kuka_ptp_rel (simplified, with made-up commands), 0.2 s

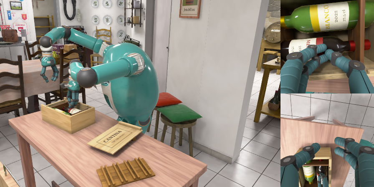R joints 119 57 -93 100 -68 81 34, 459 -123 1038, -1 -1 -100, -86 -51 1, 28, tips 0 -23 146, 12 22 146, -12 22 147. L joints 89 47 -71 126 -105 97 26, 377 89 928, 20 10 -97, 34 -94 -3, 0, tips 0 4 144, 12 -9 146, -12 -4 147. Torso joints 468. Base. Camera 576 1388 1441, -43 -84 -33, -90 44 3

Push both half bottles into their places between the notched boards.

R: PTP_REL {A1 -0.02, A2 -0.02, A3 0.00, A4 -0.13, A5 0.01, A6 0.02, A7 -0.11}
R: GRIP(28.5)
L: PTP_REL {A1 0.57, A2 -1.34, A3 -1.32, A4 0.80, A5 -2.05, A6 1.48, A7 2.04}
L: SET_thumb({thumb_x 0.0, thumb_y -3.5, thumb_z -1.4})
L: SET_index({index_x 0.0, index_y 2.8, index_z -1.0})
L: SET_middle({middle_x 0.0, middle_y 2.1, middle_z -1.4})
